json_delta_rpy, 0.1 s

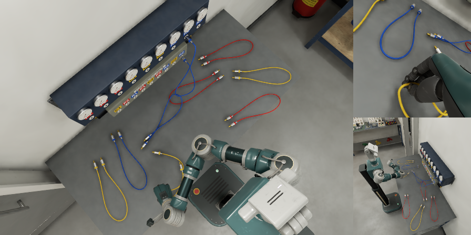R 312 258 34, 3 9 -100, 95 -30 0, 0, tips 16 50 121, 26 47 124, 5 40 120, -10 43 56, -22 42 51. Base. Camera 320 129 1322, 16 -15 -97, -69 -73 0

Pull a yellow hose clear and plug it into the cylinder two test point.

{"arm": {"position": {"x": -1.4, "y": 4.0, "z": -5.7}}}
